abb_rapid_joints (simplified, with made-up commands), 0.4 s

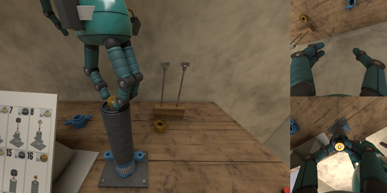R joints 96 25 -68 101 88 -94 -144, 363 62 265, 0 1 -100, -52 -86 -1, 28, tips 0 -23 146, 12 21 146, -12 22 147. L joints 87 66 -51 91 87 -87 -68, 578 233 392, 35 -16 -92, 38 92 -2, 73, tips 0 46 145, 12 -44 146, -12 -45 147. Torso joints 474. Base. Head 0 29. Camera 199 0 353, 88 0 -48, 0 -100 0
T_ROB_R: MoveAbsJ [95.9,25.0,-68.3,101.2,88.3,-94.0,-143.7], v10, fine, tool0;
T_ROB_R: g_MoveTo 27.5;
T_ROB_R: Set_thumb [0.0,-22.9,145.6];
T_ROB_R: Set_index [11.5,21.4,146.5];
T_ROB_R: Set_middle [-11.5,22.1,146.8];
T_ROB_L: MoveAbsJ [87.2,65.8,-51.0,91.0,86.5,-86.5,-67.6], v10, fine, tool0;
T_ROB_L: g_MoveTo 72.9;
T_ROB_L: Set_thumb [0.0,45.5,145.4];
T_ROB_L: Set_index [11.5,-44.0,146.5];
T_ROB_L: Set_middle [-11.5,-44.9,146.6];
Set_torso [474.4];
Set_base [0.0,0.0,0.0];
Set_head [-0.1,28.9];

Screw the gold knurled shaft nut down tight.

T_ROB_R: MoveAbsJ [95.7,24.9,-68.3,100.9,88.3,-93.9,-161.3], v10, fine, tool0;
T_ROB_R: g_MoveTo 27.4;
T_ROB_R: Set_thumb [0.0,-23.0,145.8];
T_ROB_R: Set_index [11.5,21.5,146.5];
T_ROB_R: Set_middle [-11.5,22.2,146.8];
T_ROB_L: g_MoveTo 73.2;
T_ROB_L: Set_thumb [0.0,45.7,145.1];
T_ROB_L: Set_index [11.5,-44.1,146.4];
T_ROB_L: Set_middle [-11.5,-44.6,146.6];
